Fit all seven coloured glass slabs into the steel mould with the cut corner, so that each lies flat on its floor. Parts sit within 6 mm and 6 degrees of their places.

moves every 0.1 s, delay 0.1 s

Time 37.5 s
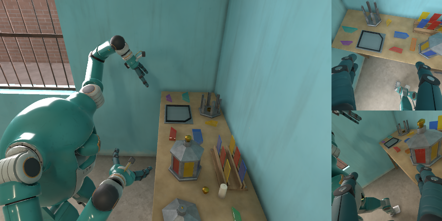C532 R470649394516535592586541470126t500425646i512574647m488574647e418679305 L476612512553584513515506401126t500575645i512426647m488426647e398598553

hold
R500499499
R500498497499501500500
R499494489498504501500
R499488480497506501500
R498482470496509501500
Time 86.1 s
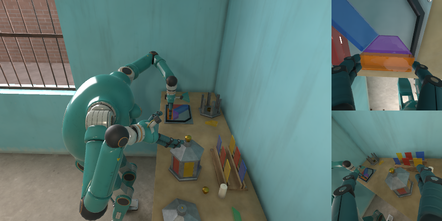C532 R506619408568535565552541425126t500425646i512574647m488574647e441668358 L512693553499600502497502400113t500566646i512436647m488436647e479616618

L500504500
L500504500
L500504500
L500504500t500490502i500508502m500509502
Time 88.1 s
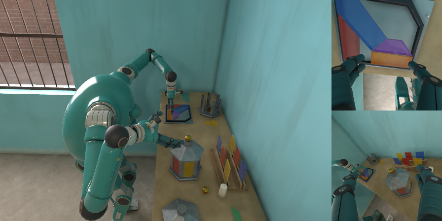C532 R506619408568535565552541425126t500425646i512574647m488574647e441668358 L515685559505600500509500400096t500557646i512445647m488444647e474612620

L516496546495472487500t500495500i500504500m500509500
L518499549495471488500t500493500i500504500m500504500
L519499549494470491500t500492500i500503500m500503500
L520499549494469493500t500499500i500505500m500504500
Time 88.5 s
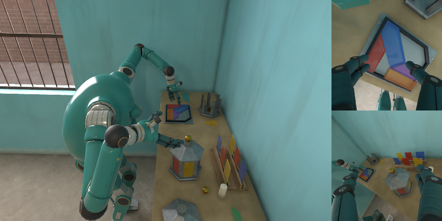C532 R506619408568535565552541425126t500425646i512574647m488574647e441668358 L523684579524597498548486413081t500551646i512452647m488454647e455604625

L520500550494470495500t500501500i500502500m500501500
L520500550493470498500t500498500
L520499550493470502500t500492499i500505499m500505499
L521499549493470506500t500497500i500500499m500499500
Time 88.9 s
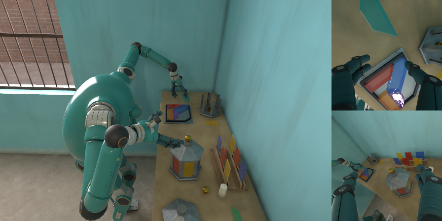C532 R506619408568535565552541425126t500425646i512574647m488574647e441668358 L533684600528596500581476446076t500549646i512455647m488456647e449602625

L521501547493471510500t500495500i500504500m500503500
L520503544494473514500t500501500i500497500m500497500e537517497
L518504539495476516500
L513508527498483513500
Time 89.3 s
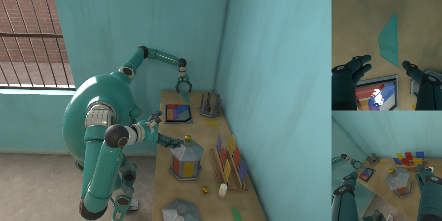C532 R506619408568535565552541425126t500425646i512574647m488574647e441668358 L542684620510599500599490487071t500544646i512457646m488457647e460608624

L506514514499491508500
L502511506500496503500
L500507503
L500504501
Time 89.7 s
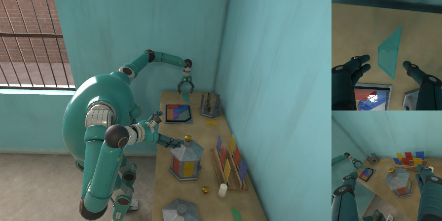C532 R506619408568535565552541425126t500425646i512574647m488574647e441668358 L545689626499600499600501500073t500546646i512455646m488455647e471614621

hold
hold
L500500500
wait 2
L500504499
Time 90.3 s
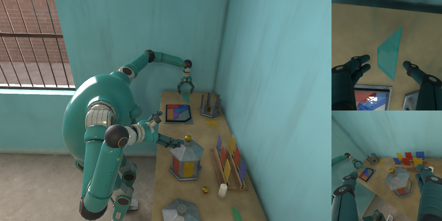C532 R506619408568535565552541425126t500425646i512574647m488574647e441668358 L545690626500600500600500500073t500546646i512455646m488455647e472614621

L500508499501501499500
L501513499
L500517500500501500500i500501500m500501500
L500515500t500494500i500505500m500504500
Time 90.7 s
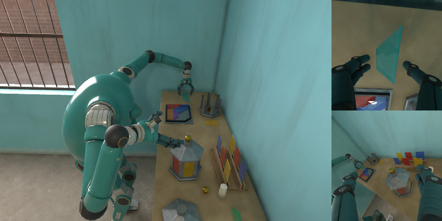C532 R506619408568535565552541425126t500425646i512574647m488574647e441668358 L545694625500600500600500499073t500546646i512455646m488455647e472615621

L500510500t500498500i500503500m500503500
L500505500t500492499i500506500m500506500
Lt500501500i500500501m500501500
Li500499500m500499500
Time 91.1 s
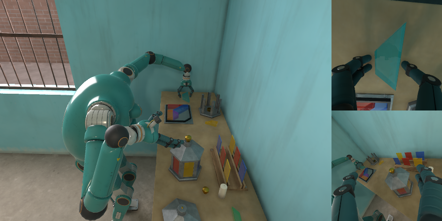C532 R506619408568535565552541425126t500425646i512574647m488574647e441668358 L545698625500600500600500499066t500542645i512459646m488459647e473617621

Lt500496500i500504500m500504500
Lt500495500m500505500
Lt500495500i500505500
Lt500495500i500505500m500505500
Lt500495500i500505500m500505500
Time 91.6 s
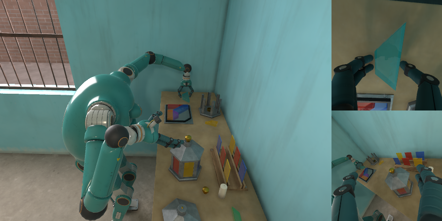C532 R506619408568535565552541425126t500425646i512574647m488574647e441668358 L545698625500600500600500499058t500538646i512463647m488463647e473617621

Lt500500499i500505500m500505500
Lt500499500i500501500m500501500
Lt500492498i500505499m500505499
Lt500483497i500510498m500510498
Lt500478495i500515497m500515497
hold
Lt500479495i500516497m500516497
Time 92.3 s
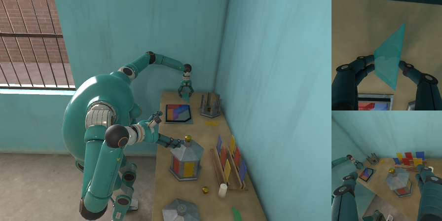C532 R506619408568535565552541425126t500425646i512574647m488574647e441668358 L545698625500600500600500499050t500534645i512467646m488467646e473617621

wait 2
L500497500
L500494499500501500500
L500489496500507500500
L499485493500514500500
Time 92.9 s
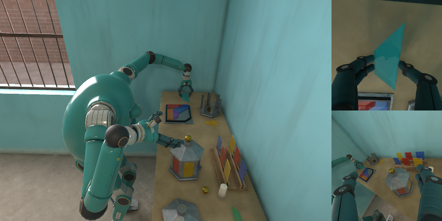C532 R506619408568535565552541425126t500425646i512574647m488574647e441668358 L545697625500600500600500497050t500533645i512467647m488467647e473617621

L498482489500524499500
L498483485501532499500
L498485481501536500500
L498487479500537500500
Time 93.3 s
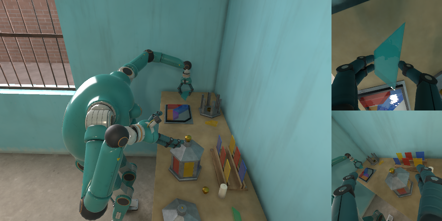C532 R506619408568535565552541425126t500425646i512574647m488574647e441668358 L544690620500600501591500458050t500533645i512467647m488467647e470614622

L498488479500537500500
L498489478500538500500
L498491475500538500500
Re501500500 L498492474500537500500e501495499
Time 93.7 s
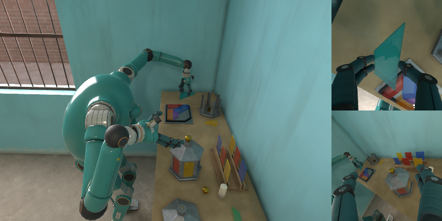C532 R506619408568535565552541425126t500425646i512574647m488574647e441668358 L543685610500600500553500415050t500533645i512467647m488467647e469612622

L499493472500537500500e502495498
L499494471500537500500
L499495471500537500500
L499495471500536500500
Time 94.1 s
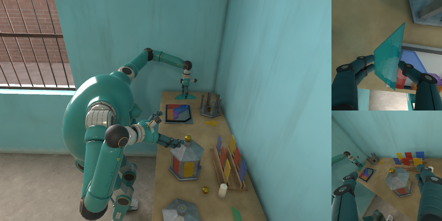C532 R506619408568535565552541425126t500425646i512574647m488574647e441668358 L542683598500600500499500400050t500533645i512467647m488467647e470611621

L499497470500536500500
L499498469499537500500
L499498469499537500500
L499498470500536500500
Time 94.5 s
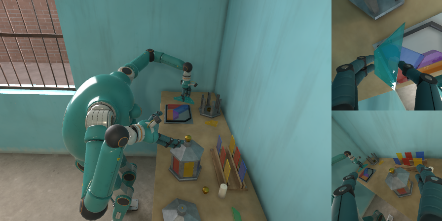C532 R506619408568535565552541425126t500425646i512574647m488574647e441668358 L541682584500600500446500416050t500533645i512467647m488467647e474612620

L499499471500537499500e513502494
L499500471500537499500e512500494
L498502472500537500500
L498502473500537500500
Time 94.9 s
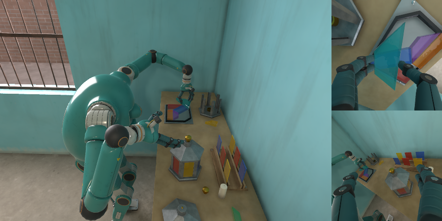C532 R506619408568535565552541425126t500425646i512574647m488574647e441668358 L540682572501600500409501458050t500533645i512467647m488467647e479613618

L498503473500537500500
L498503474500537500500
L498504475500537500500
L498505476500537500500
